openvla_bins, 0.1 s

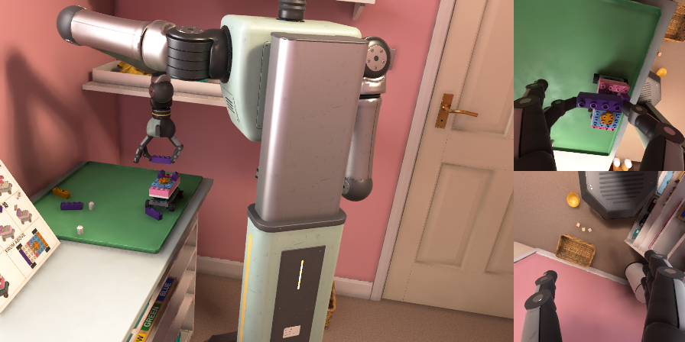R 81 16 1569, -9 92 39, -94 6 -34, 126, tips 0 -75 145, 23 74 147, 0 74 147, -23 74 147. L -321 -41 1486, -9 91 40, 100 9 1, 57, tips 0 38 139, 23 -81 144, 0 -36 141, -23 -77 145. Base. Camera 716, 9 -92 -39

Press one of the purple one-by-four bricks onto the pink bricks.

128 128 128 128 128 128 255 128 128 128 128 128 128 128 128 128 128 128 128 133 134 131 128 133 131 85 128 128 128 128 128 128 128 128 128 128 128 128 128 128 128
